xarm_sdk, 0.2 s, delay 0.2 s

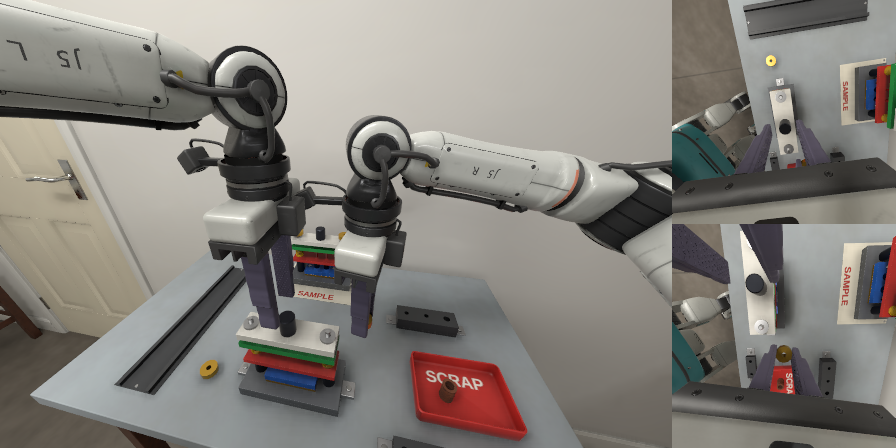R 392 -116 140, 0 0 -100, 84 -55 0, 27. L 406 9 189, 0 0 -100, 92 -40 0, 46. Base. Camera 159 -20 434, 87 -19 -45, -22 -98 0
right.set_servo_cartesian([392.3, -115.9, 140.3, 179.9, 0.0, 56.6])
right.set_gripper_position(178)
left.set_servo_cartesian([405.7, 8.6, 188.9, 179.8, 0.0, 66.5])
left.set_gripper_position(303)
base.move(0.0, 0.0, 0.0)

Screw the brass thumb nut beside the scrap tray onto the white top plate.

right.set_servo_cartesian([379.0, -58.3, 170.9, 180.0, 0.0, 62.9])
right.set_gripper_position(0)
left.set_servo_cartesian([433.6, 96.7, 165.1, 179.8, 0.1, 67.7])
left.set_gripper_position(292)
base.move(-0.1, 0.0, 0.0)
